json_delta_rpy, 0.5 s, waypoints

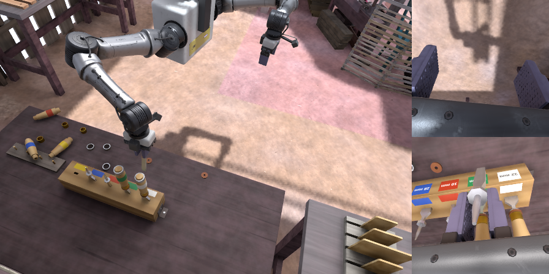R 256 -691 202, 2 -7 -100, 98 19 1, 19. L 449 3 277, 0 0 -100, 0 -100 0, 94. Base. Camera 678 -1064 983, -26 56 -79, 87 49 6

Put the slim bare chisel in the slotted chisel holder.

{"right": {"position": {"x": -159.5, "y": -120.2, "z": 14.1}, "rotation": {"roll": 12.1, "pitch": 2.5, "yaw": -0.1}, "grip": 0.11}, "left": {"position": {"x": 0.1, "y": -0.1, "z": 0.0}}}
